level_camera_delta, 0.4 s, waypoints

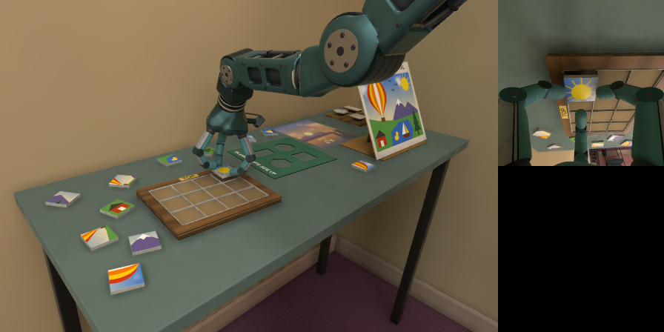R -53 345 723, -14 98 -14, 14 -12 -98, 41, tips 0 -34 138, 29 17 138, -17 10 132. Base. Camera 376, 2 42 91, 100 -4 0

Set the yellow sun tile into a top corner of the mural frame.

R501509500500500500485t500511494i488491493m500500500
